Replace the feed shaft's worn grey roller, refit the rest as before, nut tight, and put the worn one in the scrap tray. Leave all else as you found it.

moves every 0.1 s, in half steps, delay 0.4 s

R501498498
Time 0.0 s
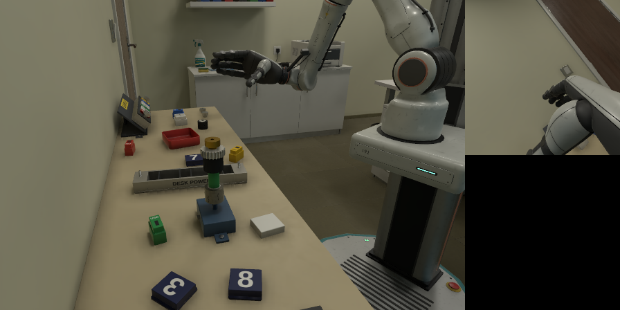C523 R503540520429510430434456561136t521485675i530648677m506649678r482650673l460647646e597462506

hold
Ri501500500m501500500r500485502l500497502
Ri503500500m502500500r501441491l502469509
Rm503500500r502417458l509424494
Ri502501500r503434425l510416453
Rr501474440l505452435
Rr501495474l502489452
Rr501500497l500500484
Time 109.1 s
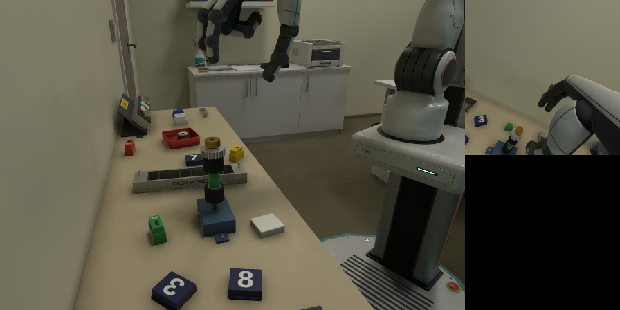C523 R506517388471594482406468486080t521516676i534617678m509617678r486557594l470555585e636445468

hold
hold
hold
hold
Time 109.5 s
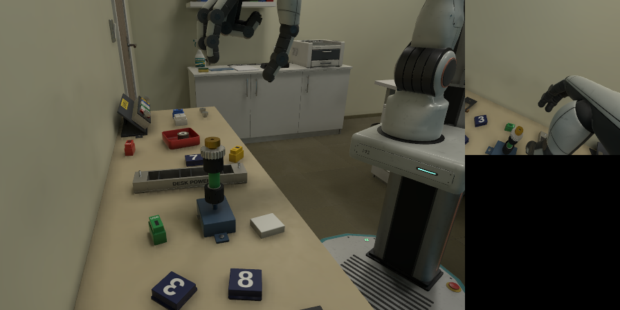C523 R506517388471594482406468486080t521516676i534617678m509617678r486557594l470555585e636445468

hold
hold
hold
hold
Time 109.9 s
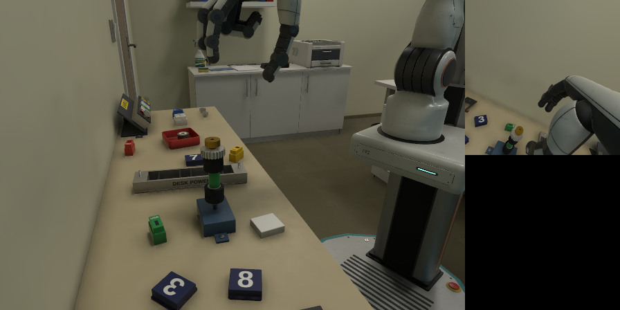C523 R506517387471594482406468486080t521516676i534617678m509617678r486557594l470555585e636445468

done
